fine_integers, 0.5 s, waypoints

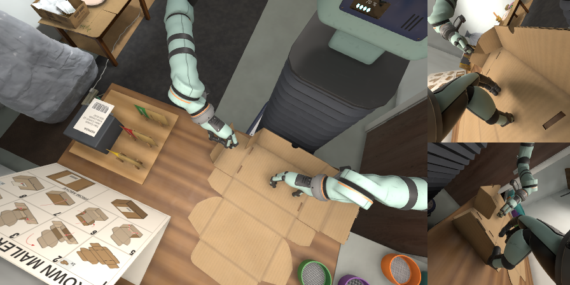R 452 -175 61, 22 17 -96, -5 99 16, 13, tips 12 22 87, 15 57 90, 5 37 55. L 449 49 15, 23 1 -97, -8 100 -1, 50, tips 10 -8 104, 16 -71 104, 4 -70 105. Base. Camera 633 -72 662, -27 -20 -94, -56 83 -2
45164,-17545,6149,-477,29011,2454,1274,1191,2152,8683,1451,5698,8957,511,3673,5470,44851,4929,1470,-1241,29096,-37,5001,1048,-753,10424,1563,-7063,10449,359,-6965,10524,0,0,0

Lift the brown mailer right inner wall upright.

45391,-18066,4950,-458,29101,2103,477,1510,2754,8911,1583,4981,8902,511,3773,5270,45017,5166,152,-1198,29176,112,4913,1251,-850,10417,1763,-7036,10560,359,-7049,10525,-5,10,-2
